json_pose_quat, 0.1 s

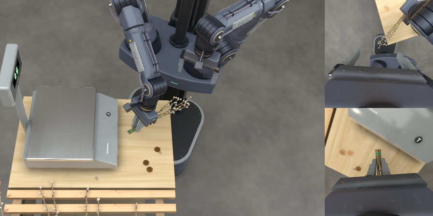R 502 16 76, 22 -13 -97, -52 -86 0, 14. L 351 163 317, 0 0 -100, 0 -100 0, 110. Camera 1282 260 1423, -55 -11 -82, -37 92 12
{"right": {"position": [0.502, 0.016, 0.076], "rotation": [0.034, 0.955, -0.265, 0.124], "gripper": 0.014}, "left": {"position": [0.351, 0.163, 0.317], "rotation": [0.000, 1.000, 0.000, -0.001], "gripper": 0.110}}

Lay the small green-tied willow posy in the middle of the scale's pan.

{"right": {"position": [0.506, 0.013, 0.089], "rotation": [0.030, 0.961, -0.245, 0.129], "gripper": 0.011}}
